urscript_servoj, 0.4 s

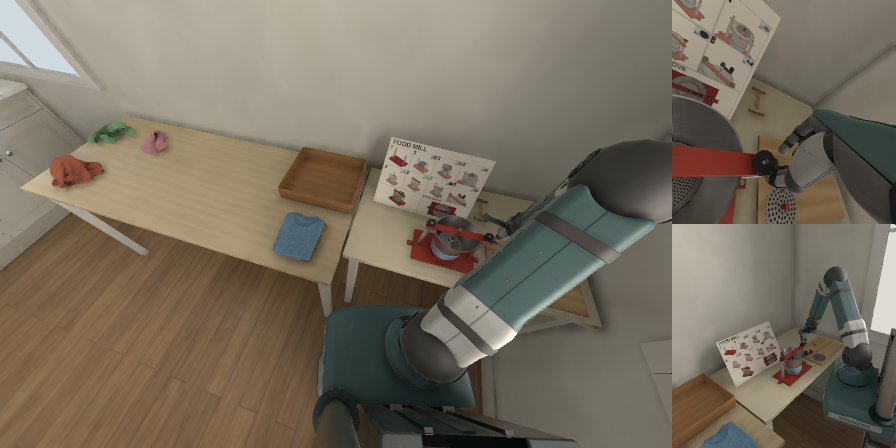R joints 48 33 118 -7 0, 429 -387 173, 0 1 -100, 67 -75 -1, 18, tips 14 24 124, 15 69 126, 7 44 75. Torso joints 744. Base. Head 2 56. Camera 11 173 864, 55 2 -83, 3 -100 0
servoj([0.8380, 0.5707, 2.0587, -0.1287, 0.0041])
rq_move(208)
set_thumb([0.014, 0.024, 0.124])
set_index([0.015, 0.069, 0.126])
set_middle([0.007, 0.044, 0.075])
set_torso([0.744])
set_base([0.000, 0.000, 0.0000])
set_head([0.0288, 0.9837])

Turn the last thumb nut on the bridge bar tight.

servoj([0.7626, 0.5610, 2.0796, -0.1394, 0.0007])
rq_move(215)
set_thumb([0.016, 0.027, 0.125])
set_index([0.015, 0.068, 0.126])
set_base([0.000, 0.000, -0.0002])
set_head([0.0275, 0.9836])
